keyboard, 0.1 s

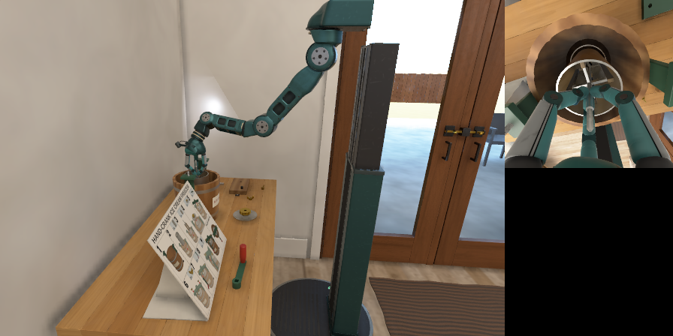R -250 486 1307, -1 100 2, 78 0 63, 3, tips 0 -9 152, 10 6 152, -8 5 151. Base. Camera 710, 0 33 94, 100 -1 0

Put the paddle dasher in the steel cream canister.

> f2 z22
